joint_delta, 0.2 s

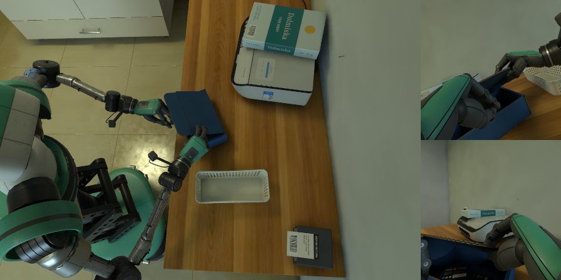R joints 23 32 -31 114 14 -18 58, 565 -22 125, 44 74 -52, 80 -6 59, 0, tips 7 41 122, 23 53 123, 7 59 125, -11 43 56, -23 42 50. L joints 24 57 -40 133 5 -27 63, 479 56 111, 42 -52 -75, -74 28 -61, 0, tips 13 -44 122, 24 -48 125, 6 -52 126, -10 -41 61, -22 -41 55. Torso joints 181. Base. Camera 481 -480 1078, 10 38 -92, 90 -43 -8

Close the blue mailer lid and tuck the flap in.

R503503496499504499500500t506525487i498490496m498485493r500500500l500500500 L593500478548579414484500t502501500i501498501m500502499r500500499l500500500 B500500500
